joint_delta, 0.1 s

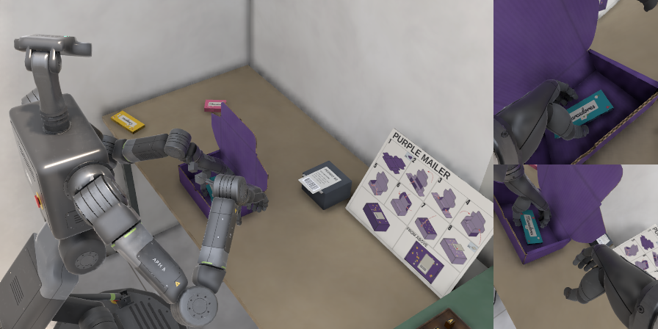R joints 26 47 -21 126 52 -83 14, 415 -215 907, -1 0 -100, 87 50 -1, 52, tips 15 13 124, 21 80 125, 4 80 125, -12 81 121, -28 82 109. L joints 27 12 -45 110 10 -85 41, 436 1 811, -3 -12 -99, -98 21 0, 63, tips 15 -9 125, 21 -85 126, 4 -89 125, -12 -85 122, -27 -87 109. Torso joints 289. Base. Camera -180 -1239 2166, 38 64 -67, 86 -51 0

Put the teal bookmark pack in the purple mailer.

R500500499500499500500501t500500500i500500500m500500500r500500500l500500500 L567521508567560401533499t500500500i500500500m500503501r500500500l500500500 B500500500
